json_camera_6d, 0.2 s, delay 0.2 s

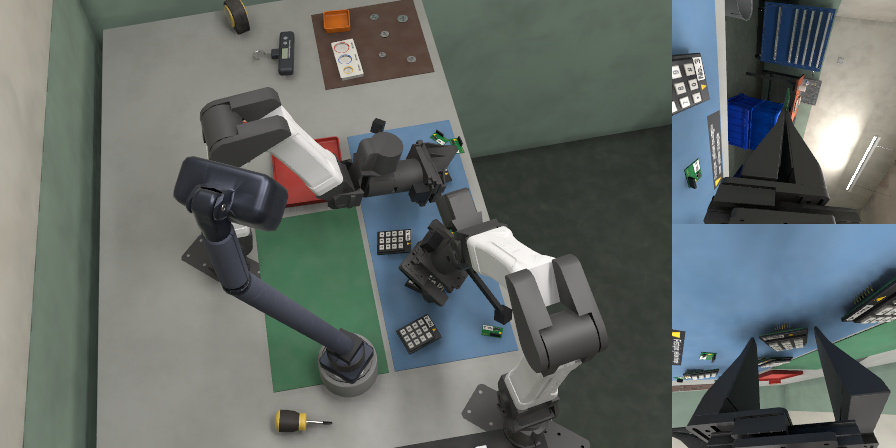R 184 109 1476, -37 24 90, -57 71 -42, 66. L 214 -139 1536, 93 -14 33, 21 -54 -81, 1. Camera 1316, -8 -56 -83
{"right": {"position": [0.184, 0.109, 1.476], "rotation": [0.735, 0.667, 0.127, -0.569, 0.707, -0.420], "gripper": 0.066}, "left": {"position": [0.214, -0.139, 1.536], "rotation": [-0.300, -0.827, 0.476, 0.208, -0.544, -0.813], "gripper": 0.001}}

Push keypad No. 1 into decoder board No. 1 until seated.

{"right": {"position": [0.184, 0.109, 1.476], "rotation": [0.731, 0.670, 0.126, -0.572, 0.704, -0.421], "gripper": 0.040}, "left": {"position": [0.214, -0.138, 1.536], "rotation": [-0.300, -0.827, 0.476, 0.208, -0.544, -0.813], "gripper": 0.000}}
